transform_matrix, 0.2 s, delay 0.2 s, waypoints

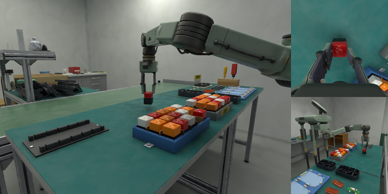R 798 57 99, 1 -1 -100, -88 -48 0, 38. Base. Camera 246 697 241, 65 -73 -21, -74 -67 0
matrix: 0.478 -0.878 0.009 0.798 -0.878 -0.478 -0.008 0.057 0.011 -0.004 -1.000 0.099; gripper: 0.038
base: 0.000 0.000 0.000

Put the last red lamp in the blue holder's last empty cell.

matrix: 0.401 -0.916 0.027 0.742 -0.916 -0.401 0.000 0.075 0.011 -0.025 -1.000 0.169; gripper: 0.001
